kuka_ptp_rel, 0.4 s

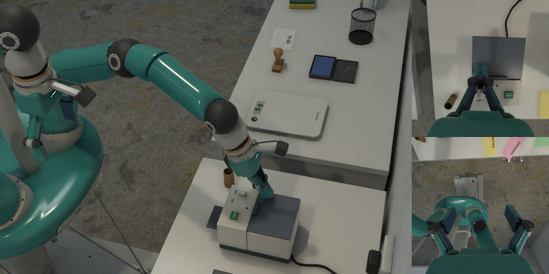R joints -24 10 65 -20 113 18, 387 -207 440, 0 0 -100, 0 -100 0, 96. L joints -20 63 48 -31 55 30, 715 22 124, 42 -2 -91, -1 -100 1, 0. Torso joints 516. Camera 911 -759 1094, -28 66 -70, 95 32 -8

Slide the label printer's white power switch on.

L: PTP_REL {A1 -0.14, A2 1.13, A3 -1.37, A4 -0.60, A5 0.95, A6 0.57}
